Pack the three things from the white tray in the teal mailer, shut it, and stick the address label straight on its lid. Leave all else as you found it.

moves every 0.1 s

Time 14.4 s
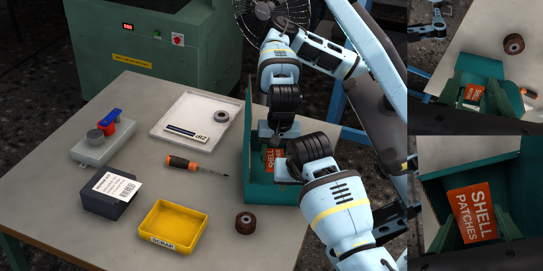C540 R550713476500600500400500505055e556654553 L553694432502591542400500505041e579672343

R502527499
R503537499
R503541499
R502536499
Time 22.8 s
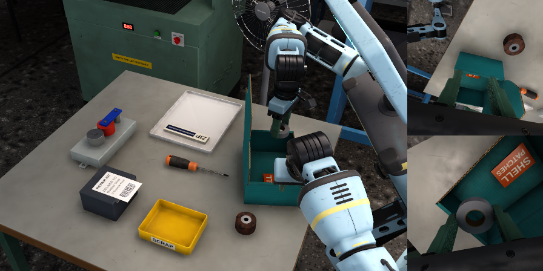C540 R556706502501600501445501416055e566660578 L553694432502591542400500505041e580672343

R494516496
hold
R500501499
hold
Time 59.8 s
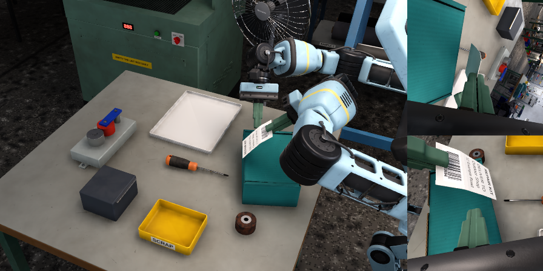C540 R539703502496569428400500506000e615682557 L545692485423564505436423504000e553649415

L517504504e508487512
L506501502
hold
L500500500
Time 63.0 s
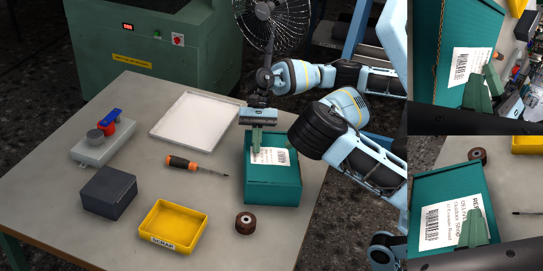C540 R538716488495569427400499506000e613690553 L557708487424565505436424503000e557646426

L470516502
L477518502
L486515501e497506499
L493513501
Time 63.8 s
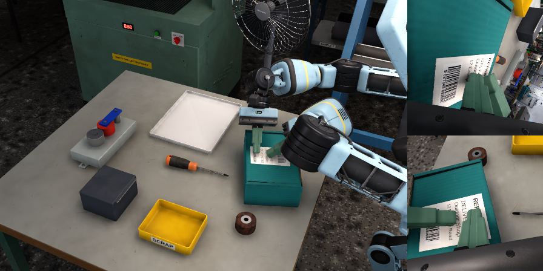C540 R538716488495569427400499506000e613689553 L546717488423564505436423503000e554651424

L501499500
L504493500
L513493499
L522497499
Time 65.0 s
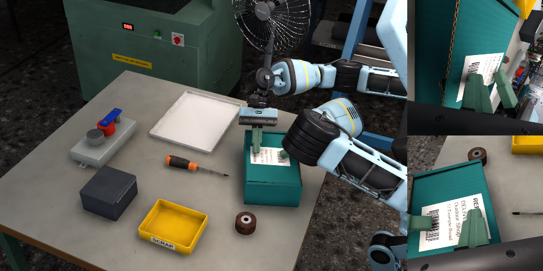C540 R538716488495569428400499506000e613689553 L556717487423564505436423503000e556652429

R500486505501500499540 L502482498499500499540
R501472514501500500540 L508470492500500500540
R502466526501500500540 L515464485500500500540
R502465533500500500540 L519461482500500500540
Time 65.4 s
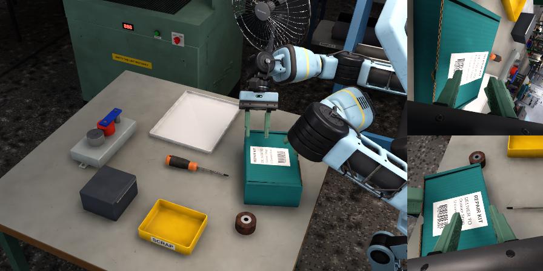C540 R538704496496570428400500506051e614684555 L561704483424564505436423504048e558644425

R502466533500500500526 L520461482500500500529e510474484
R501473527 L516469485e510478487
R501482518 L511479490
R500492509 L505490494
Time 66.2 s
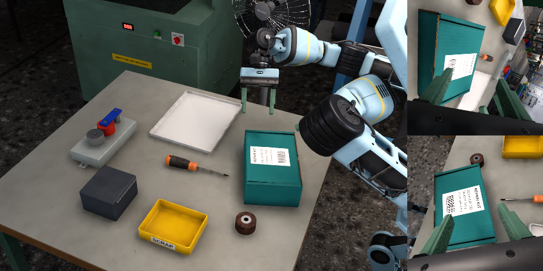C540 R539694507496570428400500506070e615676557 L567691477423564505436423504070e562635418

hold
hold
hold
hold
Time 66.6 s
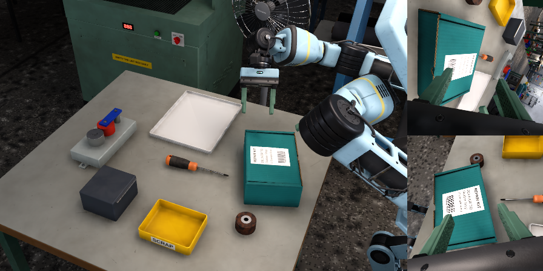C540 R539694507496570428400500506070e615676557 L567691477423564505436423504070e562635418

done
